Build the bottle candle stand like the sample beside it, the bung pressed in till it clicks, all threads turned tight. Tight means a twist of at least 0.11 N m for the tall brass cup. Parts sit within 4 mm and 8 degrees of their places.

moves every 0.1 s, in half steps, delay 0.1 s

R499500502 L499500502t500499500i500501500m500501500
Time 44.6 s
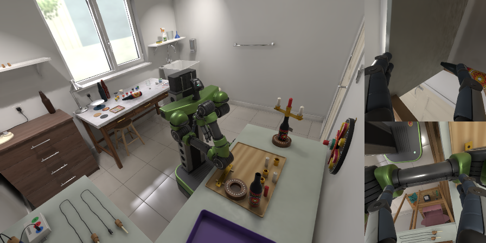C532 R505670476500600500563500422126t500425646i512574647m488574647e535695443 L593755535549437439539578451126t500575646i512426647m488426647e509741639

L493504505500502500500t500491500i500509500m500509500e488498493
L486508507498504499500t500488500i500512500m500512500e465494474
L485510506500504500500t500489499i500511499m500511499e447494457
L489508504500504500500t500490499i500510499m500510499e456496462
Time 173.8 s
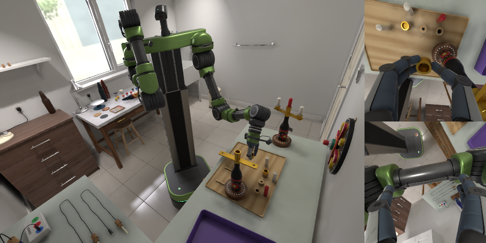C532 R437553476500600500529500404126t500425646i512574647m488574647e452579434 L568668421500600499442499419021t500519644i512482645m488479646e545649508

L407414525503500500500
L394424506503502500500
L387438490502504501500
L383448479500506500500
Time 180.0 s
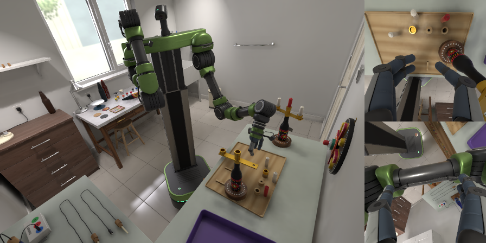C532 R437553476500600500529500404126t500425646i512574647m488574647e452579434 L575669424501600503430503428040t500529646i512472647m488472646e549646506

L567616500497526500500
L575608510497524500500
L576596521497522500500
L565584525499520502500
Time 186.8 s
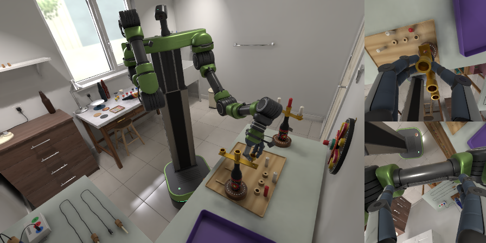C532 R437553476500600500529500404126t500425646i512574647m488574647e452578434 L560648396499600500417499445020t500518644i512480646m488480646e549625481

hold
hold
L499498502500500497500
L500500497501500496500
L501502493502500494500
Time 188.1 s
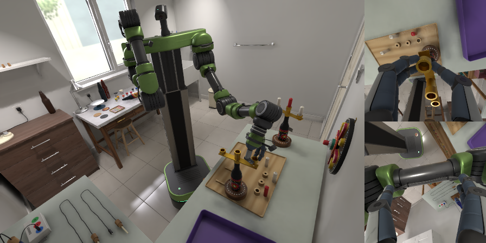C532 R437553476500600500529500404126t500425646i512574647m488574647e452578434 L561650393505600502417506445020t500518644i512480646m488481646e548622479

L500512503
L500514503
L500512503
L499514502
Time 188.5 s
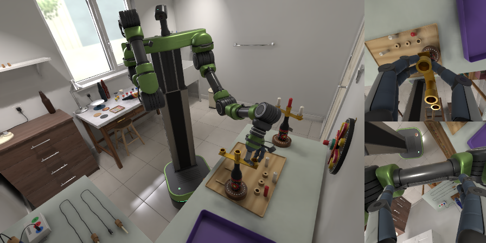C532 R437553476500600500529500404126t500425646i512574647m488574647e452578434 L561652393506600502417506445020t500518644i512480646m488481646e547623480

L499512502
L497510503
L499506504
hold
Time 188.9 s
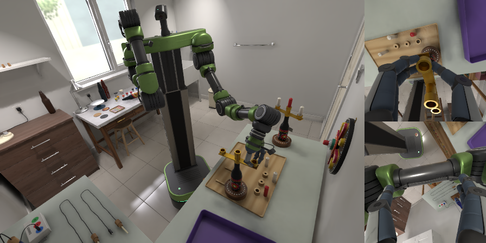C532 R437553476500600500529500404126t500425646i512574647m488574647e452578434 L561654393506600502417506445020t500518644i512481646m488481646e547624480

L500498503
hold
hold
Lt500490497i500510497m500509497
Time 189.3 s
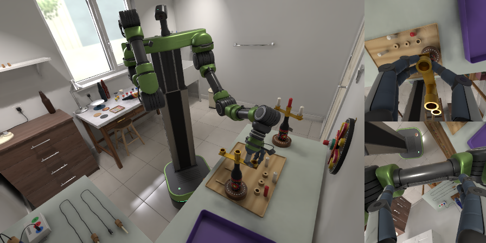C532 R437553476500600500529500404126t500425646i512574647m488574647e452578434 L561655393506600502417506445020t500518644i512481646m488481646e547624480

L499496502t500499500i500501500m500501500
L499494502t500501500i500499500m500499500
L499490502t500502500i500497500m500497500
L497476503t500503500i500496500m500496500
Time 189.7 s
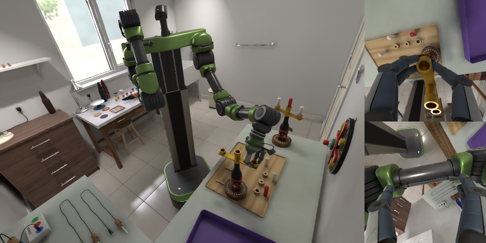C532 R437553476500600500529500404126t500425646i512574647m488574647e452578434 L561655393506600502417506445025t500521645i512479647m488479646e547624480

L502458504t500503500i500496500m500496500
L515446510502496501500
L536446519500490503500t500503500m500498500
L569464533500482503500t500503500i500499500
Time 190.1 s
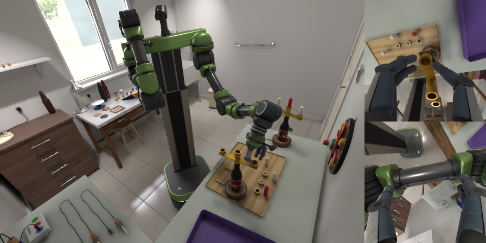C532 R437553476500600500529500404126t500425646i512574647m488574647e452578434 L562648393506600502417506444032t500524645i512475647m488475646e548622479

L594488546499476502500i500499500m500499500
L611522554499470502500
L609550556497468503500t500501501m500499501
L595580554497468503500
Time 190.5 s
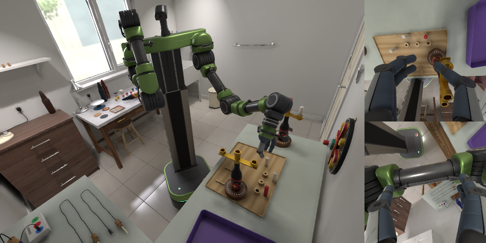C532 R437553476500600500529500404126t500425646i512574647m488574647e452578434 L578647400504600502426505433035t500527645i512474647m488474646e554624483

L577602548497468503500t500501500
L560618544499468502500
L549626538499470502500
L546628538499468502500
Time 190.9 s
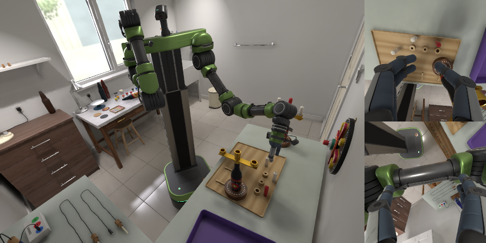C532 R437553476500600500529500404126t500425646i512574647m488574647e452578434 L591665408501600502440502420037t500528645i512474647m488474647e559632492

L549626535497466500500
L550616533497466500500
L550602528497468500500
L538578520497474500500
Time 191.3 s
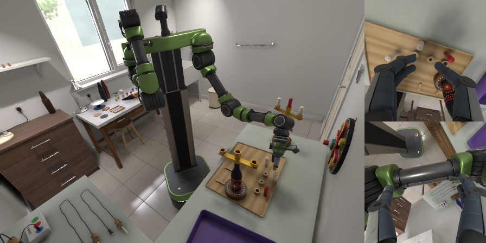C532 R437553476500600500529500404126t500425646i512574647m488574647e452579434 L598683413500600501454501411037t500528645i512474647m488474647e559638500

L523558513497482500500
L508532506
L500514503
hold
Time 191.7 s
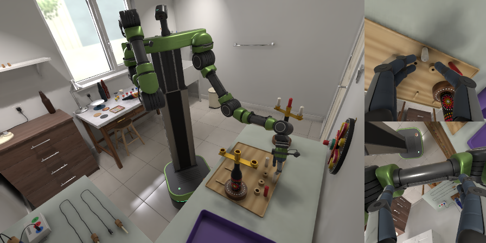C532 R437553476500600500529500404126t500425646i512574647m488574647e452579434 L604695416499600500466500406037t500528645i512474647m488474647e560640503

hold
hold
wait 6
L497514500t500496500i500505500m500506500
L496534499
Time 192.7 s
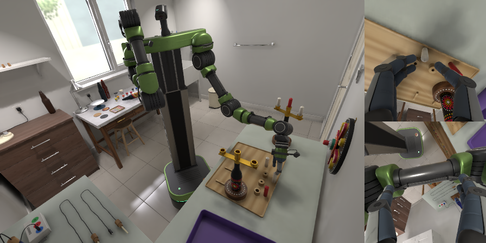C532 R437553476500600500529500404126t500425646i512574647m488574647e452579434 L604696415500600500466500406037t500528645i512474647m488474647e559640503

L494558501t500496500i500505500
L494570501t500500501i500501500
L496564502t500495499i500504499m500505499
L499550502t500497500i500501500m500501500
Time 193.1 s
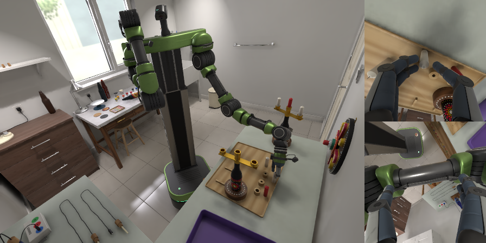C532 R437553476500600500529500404126t500425646i512574647m488574647e452579434 L603706415499600500466500406028t500524646i512479647m488479647e560640502

L499528502t500495499i500504499m500503499
Lt500500501i500500501m500499500
L497502503i500499500
hold
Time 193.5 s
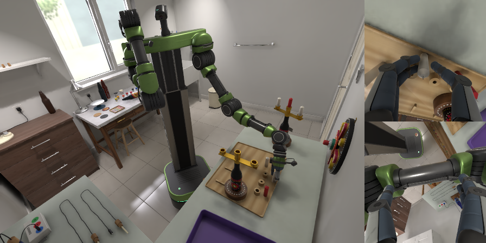C532 R437553476500600500529500404126t500425646i512574647m488574647e452579434 L603711415500600500466500406021t500520645i512481646m488482646e560639502

hold
Lm500499500
Lt500494499i500504500m500505500
Lm500505500
Lt500494499i500504500m500505500
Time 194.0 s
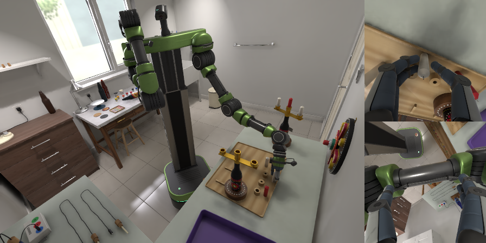C532 R437553476500600500529500404126t500425646i512574647m488574647e452579434 L603711415500600500466500406019t500518646i512482646m488483647e560639502

Lt500495500i500504500m500505500
Lt500498500i500504500m500502500
Lt500501500i500504500m500500499
Lt500492496i500505498m500507497
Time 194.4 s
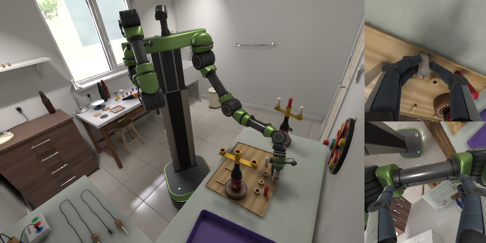C532 R437553476500600500529500404126t500425646i512574647m488574647e452579434 L603711415500600500466500406013t500515646i512485647m488486647e560639502

Lt500483492i500511495m500514495
Lt500482492i500511495m500513495
Lt500485493
L497488500
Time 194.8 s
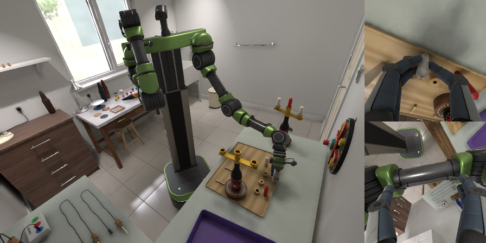C532 R437553476500600500529500404126t500425646i512574647m488574647e452579434 L603711415500600500466500406009t500513644i512486646m488487646e560639502

L496470502501502498500t500486494i500512495
L486446501501506498500m500513495
L473422501500510500500
L455404502500514500500
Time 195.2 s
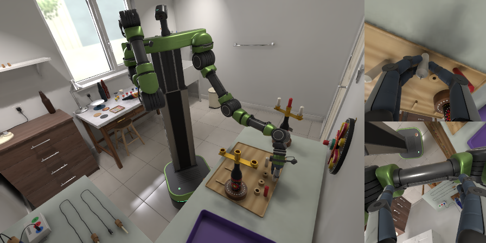C532 R437553476500600500529500404126t500425646i512574647m488574647e452579434 L602706415500600500464500407009t500513644i512486646m488487646e559640502

L441392503500518500500
L427390507500518500500t500484493i500514494m500514494
L420390509500518500500t500481491i500515493m500516493
L416392514502514501500t500479490i500517492m500518492
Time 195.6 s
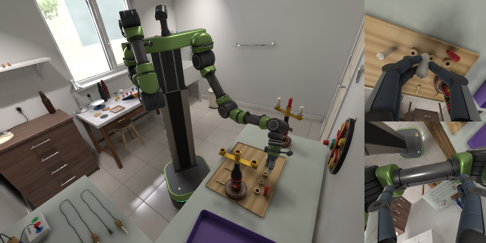C532 R437553476500600500529500404126t500425646i512574647m488574647e452579434 L592688415500600500455500411009t500513644i512486646m488487646e555643504

L417392520502512501500
L417392523502508501500t500480490
L416394527502506501500
L418394528
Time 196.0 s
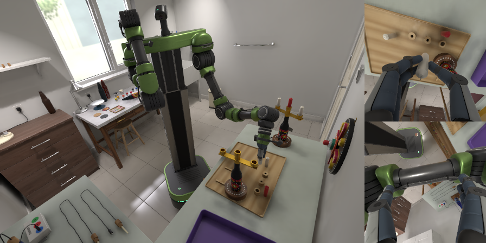C532 R437553476500600500529500404126t500425646i512574647m488574647e452579434 L579670418500600500449500414008t500512644i512486646m488487646e550646505

L415396528
L410400525
L404404520500498500500
L396412513
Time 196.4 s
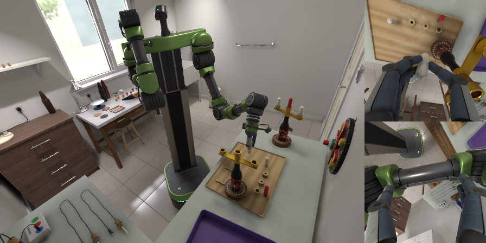C532 R437553476500600500529500404126t500425646i512574647m488574647e452579434 L564653423500600500448500414008t500512644i512486646m488487646e546646504

L390420505502496501500
L384432496502496501500
L382442486502496501500t500486494i500513495m500514495
L387458483500494500500t500487495i500512495m500513495
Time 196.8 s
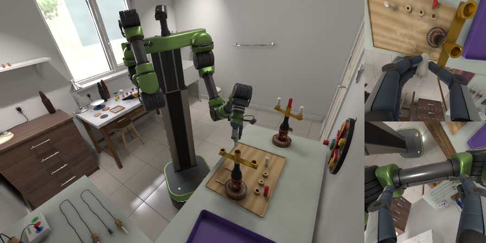C532 R437553476500600500529500404126t500425646i512574647m488574647e452579434 L546640423500600500450500413008t500512644i512486646m488487646e539645499

L397472481500494500500
L420490484500494500500
L449508489499494502500
L475516495
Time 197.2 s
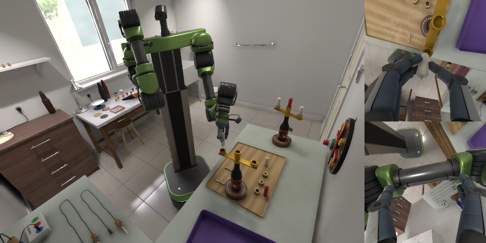C532 R437553476500600500529500404126t500425646i512574647m488574647e452579434 L529636420501600501453501412009t500513644i512486646m488487646e531642494

hold
hold
L500500503
hold
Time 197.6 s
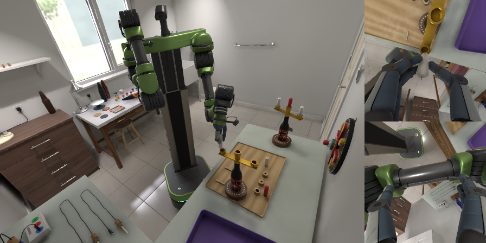C532 R437553476500600500529500404126t500425646i512574647m488574647e452579434 L527638419500600500454500411009t500513644i512486646m488487646e529643496

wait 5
L500500503
hold
hold
L502500501501500498500
L506500499504500498500
L508502496507500498500
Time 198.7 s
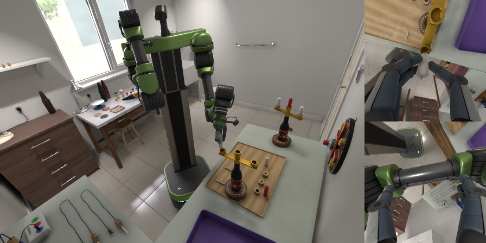C532 R437553476500600500529500404126t500425646i512574647m488574647e452579434 L528638419500600500454500411009t500513644i512486646m488487646e529644496

L511504493507500498500
L509506495507500498500
L508508496507500498500
L505508497
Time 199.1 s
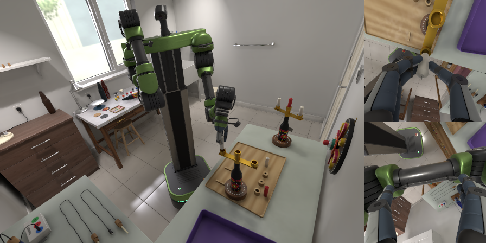C532 R437553476500600500529500404126t500425646i512574647m488574647e452579434 L529639418501600504455504411009t500513644i512486646m488487646e530642494

L504508498
L502510501
L500512503
L499512502
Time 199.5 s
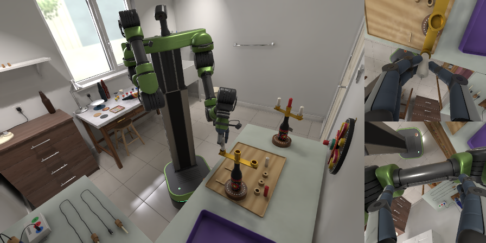C532 R437553476500600500529500404126t500425646i512574647m488574647e452579434 L530641417502600506455507411009t500513644i512486646m488487646e530642494

L499512502
L499512502
L500514503
L500514503
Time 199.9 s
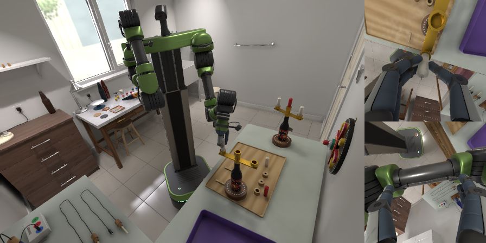C532 R437553476500600500529500404126t500425646i512574647m488574647e452579434 L530643417502600506455507411009t500513644i512486646m488487646e530643495

L500514503
L500512503
L500508503
hold
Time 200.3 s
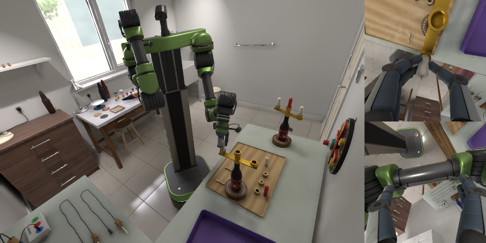C532 R437553476500600500529500404126t500425646i512574647m488574647e452579434 L530646417502600506455507411009t500513644i512486646m488487646e530644496

hold
Lt500489496i500510496m500510496
L499498502t500496499i500504499m500504499
L499496502t500501500i500499500m500499500
L499492502t500502500i500498500m500498500
L500478503t500503500i500497500m500497500
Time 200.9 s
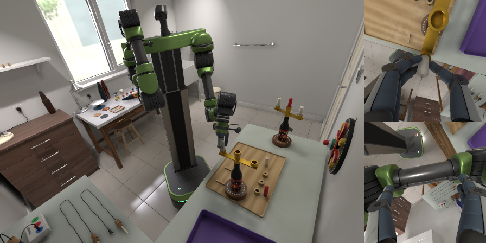C532 R437553476500600500529500404126t500425646i512574647m488574647e452579434 L530646417502600506455507411012t500515645i512485646m488486647e530644496

L500458503t500504500i500496500m500496500
L500438503t500506500i500494500m500493500
L503428503500498500500t500505500i500496500
L517432501500494500500t500504500i500497500
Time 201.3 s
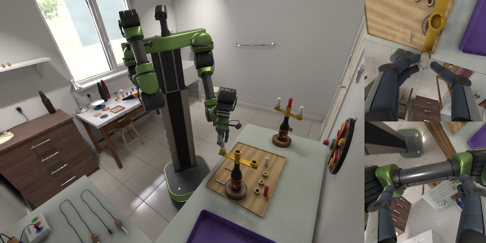C532 R437553476500600500529500404126t500425646i512574647m488574647e452579434 L530639417502600506455506411023t500520645i512480646m488480647e530642494

L540448499500488500500
L571474499500480500500
L599500499497476500500
L613532504497474500500
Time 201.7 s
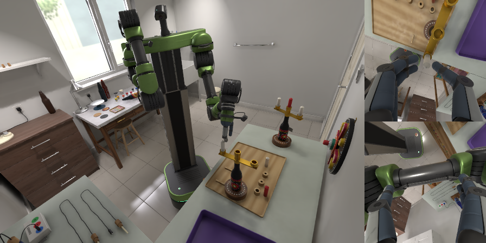C532 R437553476500600500529500404126t500425646i512574647m488574647e452579434 L537631417501600506462506408027t500523645i512478646m488478647e533637489

L615558511497476500500
L606580519497480500500
L596594524497486500500
L585604528498490499500
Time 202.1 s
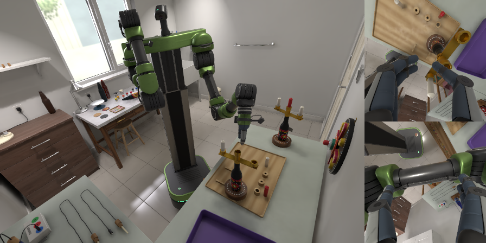C532 R437553476500600500529500404126t500425646i512574647m488574647e452579434 L554639418500600505473505404028t500523645i512478646m488478647e541640494

L578608530498494499500
L573610534497498497500
L572612535496502499500
L571612540496506499500
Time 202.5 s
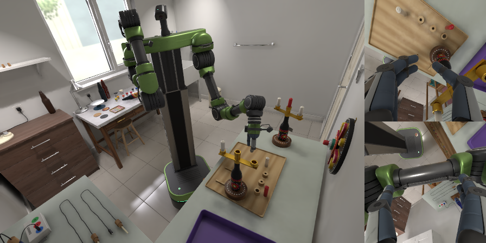C532 R437553476500600500529500404126t500425646i512574647m488574647e452579434 L568657422500600504478504403028t500523645i512478646m488478647e544647505

L571610543497508500500
L573606547497510500500
L578600550497510500500
L583592557498512499500
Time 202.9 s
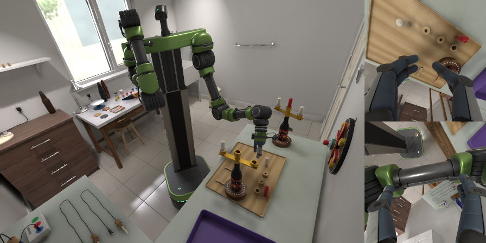C532 R437553476500600500529500404126t500425646i512574647m488574647e452579434 L582679430500600502473502404028t500523645i512478646m488478647e546652515

L589580562498514499500
L587562564498514499500
L581546559497512500500
L563532549497510500500
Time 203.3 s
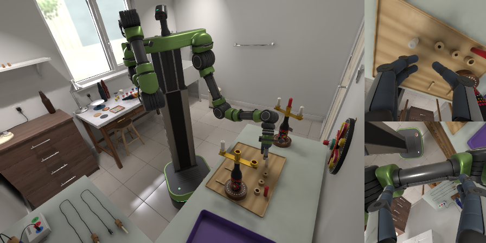C532 R437553476500600500529500404126t500425646i512574647m488574647e452579434 L595691439500600501466501406028t500523645i512478646m488478647e549654521

L545522534498508499500
L523512519
hold
hold
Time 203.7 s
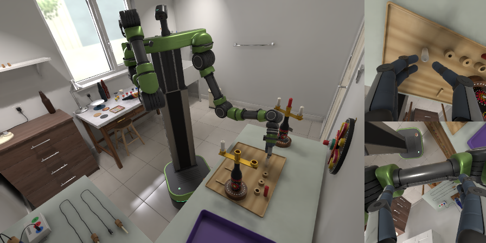C532 R437553476500600500529500404126t500425646i512574647m488574647e452579434 L605696445500600500462500408028t500523645i512478646m488478647e552654523

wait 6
L496498502
hold
hold
hold
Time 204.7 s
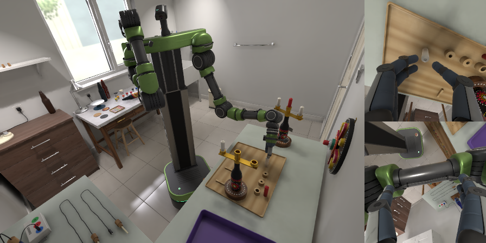C532 R437553476500600500529500404126t500425646i512574647m488574647e452579434 L605696445500600500461500408028t500523645i512478646m488478647e552654523

L496516499
L494534498499500502500
L494556498
L497568500
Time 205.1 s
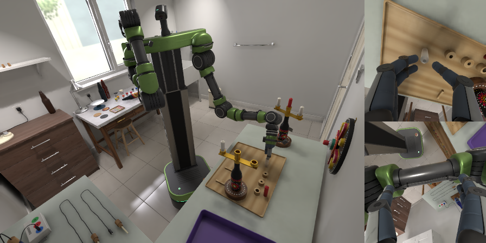C532 R437553476500600500529500404126t500425646i512574647m488574647e452579434 L604698445500600500461500408028t500523645i512478646m488478647e552654523

L499564502
L499550502
L499528502
hold
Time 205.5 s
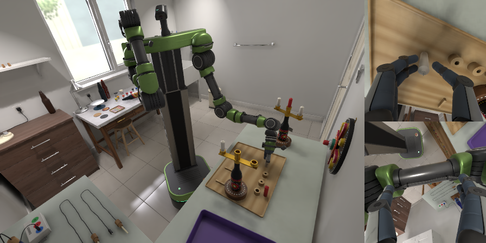C532 R437553476500600500529500404126t500425646i512574647m488574647e452579434 L604709445499600500461500408028t500523645i512478646m488478647e551654524

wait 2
L499498502
hold
Lt500496500i500504500m500505500
hold
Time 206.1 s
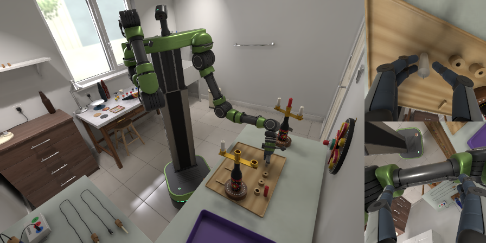C532 R437553476500600500529500404126t500425646i512574647m488574647e452579434 L604711445500600500461500408027t500523645i512478646m488478647e551654524

Li500504500m500505500
Lt500496500i500504500m500505500
Li500504500m500505500
Lt500496500i500504500m500505500
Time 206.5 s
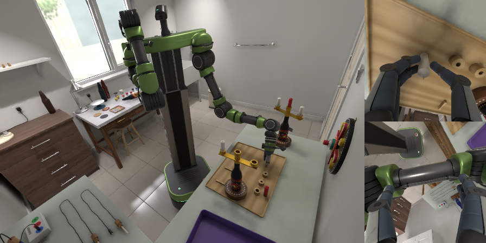C532 R437553476500600500529500404126t500425646i512574647m488574647e452579434 L604711445500600500461500408018t500518645i512483646m488484647e551654524

Lt500496501i500505500m500505500
Lt500501500i500505500m500506500
Lt500496498i500503499m500504498
Lt500486494i500509496m500510495
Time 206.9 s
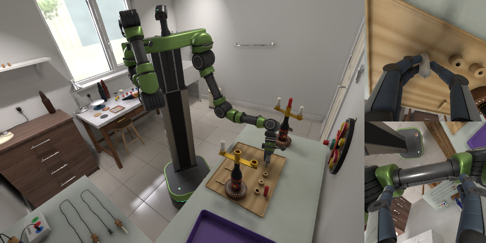C532 R437553476500600500529500404126t500425646i512574647m488574647e452579434 L604711445500600500461500408012t500516646i512486647m488488647e551654524

Lt500477489i500515493m500515492
Lt500477488i500516492m500517492
L497488500500502500500t500478489i500518492m500518492
L496470499t500479490
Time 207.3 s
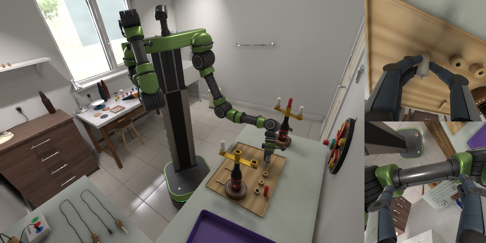C532 R437553476500600500529500404126t500425646i512574647m488574647e452579434 L604711445500600500461500408008t500513644i512487646m488489646e551654524

L489444491500506500500
L478422477500510500500
L463406460500516500500
L451400447500518500500
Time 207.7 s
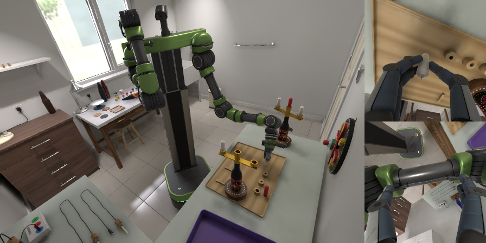C532 R437553476500600500529500404126t500425646i512574647m488574647e452579434 L603704443500600500459500409008t500513644i512487646m488489646e552654523

L441396436500518500500
L437394435500514500500
L438392437500510500500
L440388441
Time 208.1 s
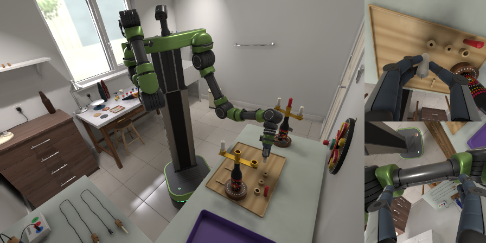C532 R437553476500600500529500404126t500425646i512574647m488574647e452579434 L593685432500600500449500414008t500513644i512487646m488489646e552651516

L445384444
L445382447500498500500
L445382450500494500500
L445382450500490500500
